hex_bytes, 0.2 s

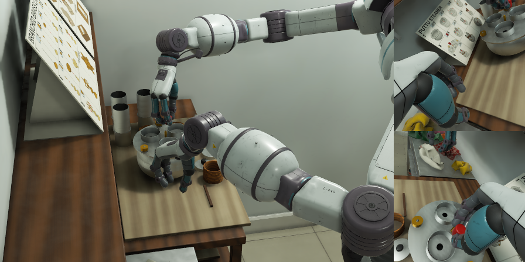R -88 976 1692, 11 99 -6, -47 0 -88, 14, tips 21 41 153, 34 75 155, 9 76 154. L -55 969 1320, 0 100 0, 81 0 -59, 33, tips 22 -31 153, 34 -84 155, 9 -84 154. Base. Camera 1174, 0 52 85, 100 -1 0

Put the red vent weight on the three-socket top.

8028CB82981A809754FFF800800800800800800800800800800800800800800800B9F800800800800800800800800800800800800
